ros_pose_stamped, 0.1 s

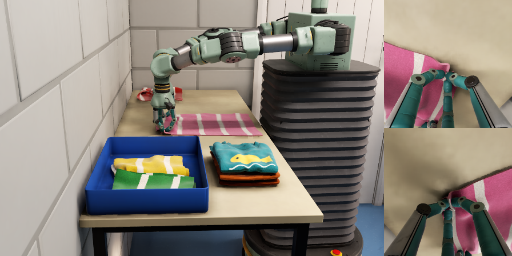R 646 -99 19, 1 0 -100, -72 70 0, 5, tips 0 -4 146, 11 8 146, -12 7 146. L 650 110 20, 0 0 -100, 71 71 0, 5, tips 0 3 145, 11 -9 146, -13 -8 144. Base. Camera 660 1574 506, -8 -95 -31, -100 8 1
right_pose: {position: {x: 0.6458, y: -0.0991, z: 0.0189}, orientation: {x: -0.388, y: 0.921, z: 0.001, w: 0.004}}
right_gripper: {position: 0.0052}
right_thumb: {thumb_x: 0.0000, thumb_y: -0.0041, thumb_z: 0.1462}
right_index: {index_x: 0.0110, index_y: 0.0078, index_z: 0.1458}
right_middle: {middle_x: -0.0122, middle_y: 0.0072, middle_z: 0.1456}
left_pose: {position: {x: 0.6500, y: 0.1098, z: 0.0199}, orientation: {x: -0.382, y: -0.924, z: 0.002, w: 0.001}}
left_gripper: {position: 0.0054}
left_thumb: {thumb_x: 0.0000, thumb_y: 0.0026, thumb_z: 0.1454}
left_index: {index_x: 0.0115, index_y: -0.0092, index_z: 0.1459}
left_middle: {middle_x: -0.0127, middle_y: -0.0076, middle_z: 0.1443}
base: {forward: 0.0000, left: 0.0000, turn_left: 0.000}

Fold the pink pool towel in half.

right_pose: {position: {x: 0.6380, y: -0.1001, z: 0.0331}, orientation: {x: -0.387, y: 0.922, z: -0.001, w: 0.004}}
right_gripper: {position: 0.0418}
right_thumb: {thumb_x: 0.0000, thumb_y: 0.0270, thumb_z: 0.1208}
right_index: {index_x: -0.0267, index_y: -0.0158, index_z: 0.1086}
right_middle: {middle_x: 0.0254, middle_y: -0.0144, middle_z: 0.1102}
left_pose: {position: {x: 0.6418, y: 0.1124, z: 0.0341}, orientation: {x: -0.380, y: -0.925, z: 0.000, w: 0.001}}
left_gripper: {position: 0.0382}
left_thumb: {thumb_x: 0.0000, thumb_y: -0.0275, thumb_z: 0.1213}
left_index: {index_x: -0.0263, index_y: 0.0150, index_z: 0.1100}
left_middle: {middle_x: 0.0205, middle_y: 0.0119, middle_z: 0.1145}
base: {forward: 0.0000, left: 0.0001, turn_left: 0.000}
